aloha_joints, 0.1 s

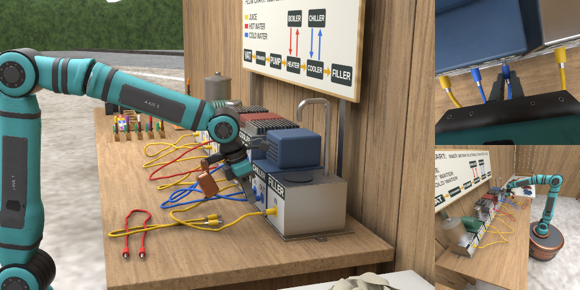R joints 20 0 109 7 52 161, 680 -210 57, 33 -3 -94, -9 -100 0, 14. Base. Camera 182 -1419 536, 31 92 -24, 95 -32 -1
[0.357, 0.008, 1.910, 0.114, 0.902, 2.816, 0.13, 0.000, 0.000, 0.000]

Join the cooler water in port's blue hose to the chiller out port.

[0.354, 0.022, 1.897, 0.124, 0.877, 2.814, 0.00, 0.000, 0.000, 0.000]
